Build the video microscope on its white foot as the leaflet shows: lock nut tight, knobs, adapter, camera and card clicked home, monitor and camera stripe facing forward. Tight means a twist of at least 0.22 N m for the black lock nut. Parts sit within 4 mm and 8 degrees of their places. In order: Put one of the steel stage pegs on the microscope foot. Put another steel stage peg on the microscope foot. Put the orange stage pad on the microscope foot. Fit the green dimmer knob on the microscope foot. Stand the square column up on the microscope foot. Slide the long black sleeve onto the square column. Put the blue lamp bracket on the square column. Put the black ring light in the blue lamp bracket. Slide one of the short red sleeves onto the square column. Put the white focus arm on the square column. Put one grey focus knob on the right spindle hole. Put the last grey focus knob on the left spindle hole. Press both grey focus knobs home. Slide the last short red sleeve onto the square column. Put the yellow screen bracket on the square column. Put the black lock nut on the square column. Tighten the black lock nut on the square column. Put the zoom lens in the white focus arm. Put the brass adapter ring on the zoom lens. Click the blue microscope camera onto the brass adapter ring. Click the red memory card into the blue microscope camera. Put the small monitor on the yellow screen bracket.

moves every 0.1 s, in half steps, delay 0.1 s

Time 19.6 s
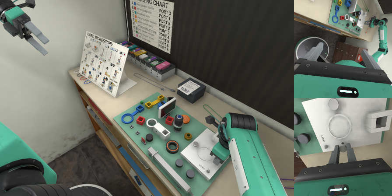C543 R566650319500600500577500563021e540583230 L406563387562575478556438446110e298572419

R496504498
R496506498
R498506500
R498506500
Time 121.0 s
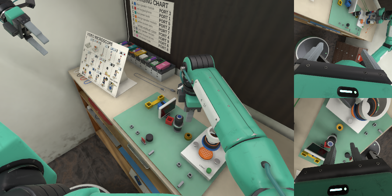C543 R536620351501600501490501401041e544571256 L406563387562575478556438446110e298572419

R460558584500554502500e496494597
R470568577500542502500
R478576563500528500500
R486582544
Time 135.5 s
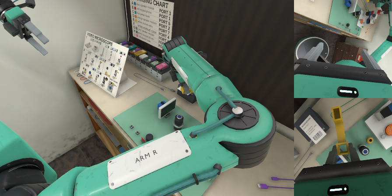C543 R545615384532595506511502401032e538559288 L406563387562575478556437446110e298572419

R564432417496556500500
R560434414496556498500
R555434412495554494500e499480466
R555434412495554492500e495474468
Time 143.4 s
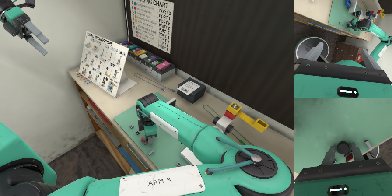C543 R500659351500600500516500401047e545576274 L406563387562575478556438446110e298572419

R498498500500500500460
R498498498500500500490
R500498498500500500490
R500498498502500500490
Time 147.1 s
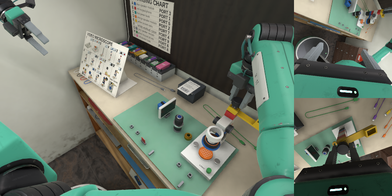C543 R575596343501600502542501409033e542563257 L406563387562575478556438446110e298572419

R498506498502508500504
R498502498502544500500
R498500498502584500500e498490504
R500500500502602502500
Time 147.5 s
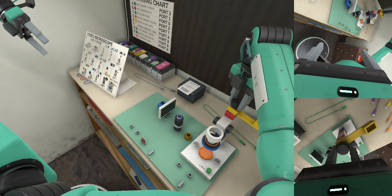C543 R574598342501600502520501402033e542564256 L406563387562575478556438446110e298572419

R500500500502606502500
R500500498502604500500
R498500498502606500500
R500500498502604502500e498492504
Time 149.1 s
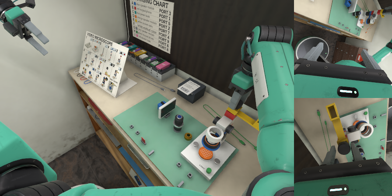C543 R575598343501600500422501437043e542561257 L406563387562575478556438446110e298572419

R498496498500384496500e500500502
R498496498500386496500
R496496498500388498500
R498498498500388498500
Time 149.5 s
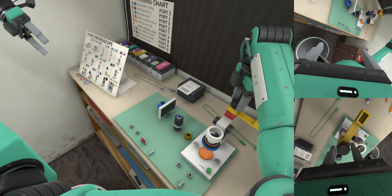C543 R575597342502600501499501400043e542562256 L406563387562575478556438446110e298572419

R498498500500386498500
R496498500498386498500e501500506
R496498498498388498500
R496496498500386498500
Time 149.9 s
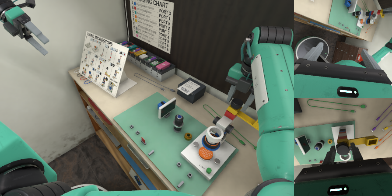C543 R575598343502600502576500435043e542564256 L407563387562575478556438446110e298572419

R498498498500384500500
R498500498500386500500e501500508
R498498500500388498500
R498496500500386498500
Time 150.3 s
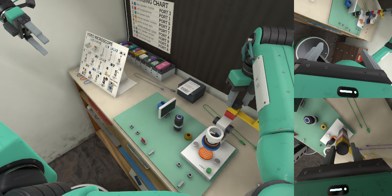C543 R575598342500600503599500516043e543565256 L407563387562575478556438446110e298572419

R498496498498386498500
R498498498498384498500e501498512
R498498500500386498500
R498498498500386498500
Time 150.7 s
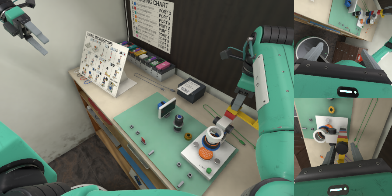C543 R575597343499600502550499587043e543566257 L406563387562575478556438446110e298572419

R498498498498386500500
R498498498498386500500e499498508
R498498498500388498500
R498496498500386498500
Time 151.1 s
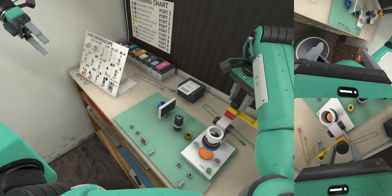C543 R575598343499600501466499594043e543566258 L407563387562575478556438446110e298572419

R498498498500392500484
R498498498500436500500
R498498498500478500500
hold
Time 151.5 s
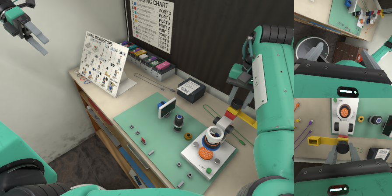C543 R575597343499600500418499557033e543567259 L406563387562575478556438446110e298572419

R498498498500508498500
R498498498500546500500e498492502
R498498498500586500500
R498498498500602500500
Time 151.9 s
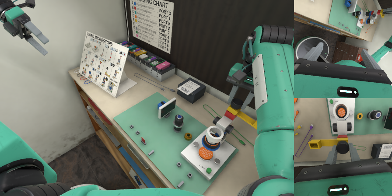C543 R575598343499600500434499575033e543567258 L406563387562575478556438446110e298572419

R498498498500604500500
R498498498500606500500e498492500
R498498498500606500500
R498498498500606502500
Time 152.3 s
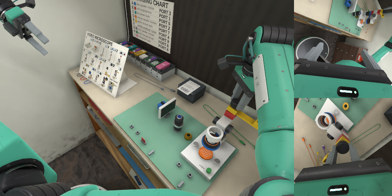C543 R575598343499600501508499600033e543566258 L406563387562575478556438446110e298572419

R498498498502608502500
R498498500502606500500
R496498500500606500500e498492502
R496498500502604500500
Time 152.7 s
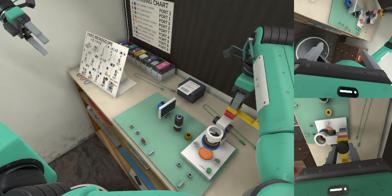C543 R575598342499600502578499562033e543566257 L406563387562575478556438446110e298572419

R498498498502606500500
R498498498502606502500
R498498500502606502500e498492502
R498498500502606500500
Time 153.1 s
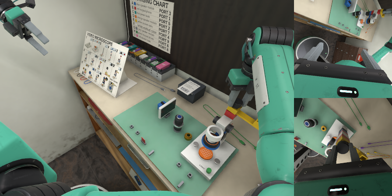C543 R575598342501600503599500486033e543565256 L406563387562575478556438446110e298572419

R498498498502606500500
R500498498502606502500
R500498498502606502500e499492506
R498498500500608502500
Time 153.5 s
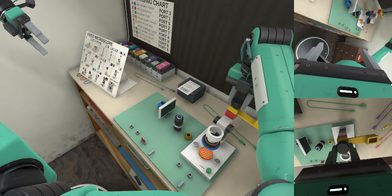C543 R575598342502600502558501419033e543564256 L406563387562575478556438446110e298572419

R498498500500606500500
R500498498502604500500e498492504
R500498496502608502500
R500498498502606502500
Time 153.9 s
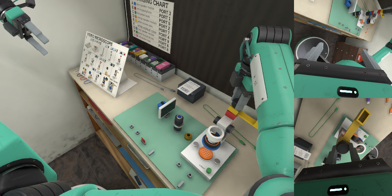C543 R575598342502600501480501402033e542563257 L406563387562575478556438446110e298572419

R498498498502606500500
R498498498502608500500e499490506
R500498498502606500500
R500498498500604500500
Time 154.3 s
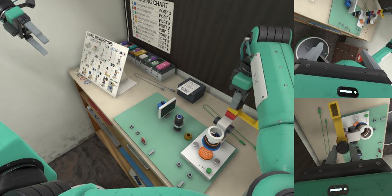C543 R575598342501600500415501447033e542561257 L406563387562575478556438446110e298572419

R500498498500598500500
R500498498500562500500
hold
R498498498
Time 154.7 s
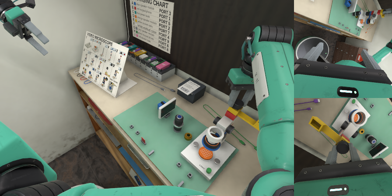C543 R575598342500600500400500502033e542561257 L406563387562575478556438446110e298572419

hold
R498498498500492498510
R498498498500456498500e499494506
R498498498498414498500
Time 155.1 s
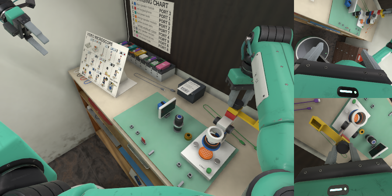C543 R575598342500600500400500495043e542561257 L406563387562575478556438446110e298572419

R498496498498396498500
R496498496500396498500
R496498496500394498500e502504498
R498496496500394496500
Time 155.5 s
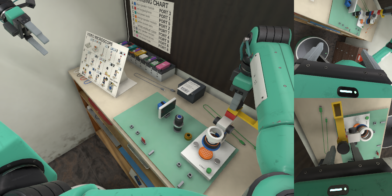C543 R575598342502600500432501426043e542562257 L406563387562575478556438446110e298572419

R498496498500394496500
R496498496500394498500
R496498496500396498500e500502496
R498498498500396498500
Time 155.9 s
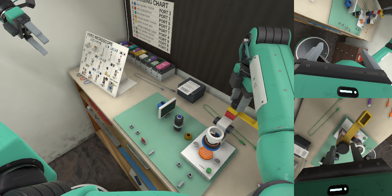C543 R574598342503600502507502400043e542563255 L406563387562575478556438446110e298572419

R498496498500394498500
R500498498500394498500
R500498496500394498500e502504502
R500498496500396498500
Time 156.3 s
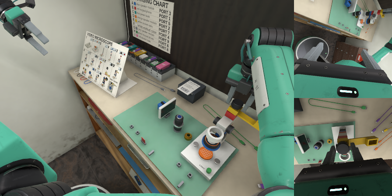C543 R575598342502600504577501437043e542565254 L406563387562575478556438446110e298572419

R500498498500394496500
R500498498500392496500e500502504
R500498500500394498500
R498496500500394498500
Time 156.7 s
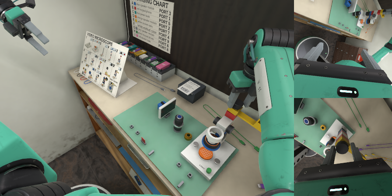C543 R575598341501600505599498513043e543566254 L406563387562575478556438446110e298572419

R498498500500394498500
R500498500500394498500e501498514
R500498500500394498500
R498496500500396498500
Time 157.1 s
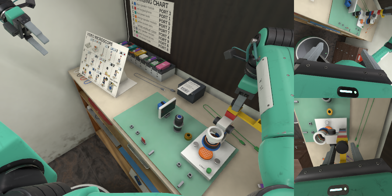C543 R576598342498600505558497581043e543566255 L406563387562575478556438446110e298572419

R498498500498396498500
R498498502500394498500e500496516
R496498502500394498500
R496496500500396498500
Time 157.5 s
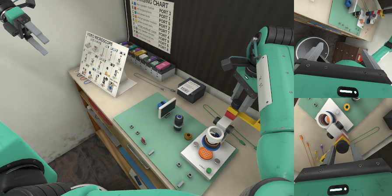C543 R576598342496600502481497598043e543567258 L407563387562575478556438446110e298572419

R498498498500396498500
R498498498500402498485e501498510
R498498500500438498500
hold
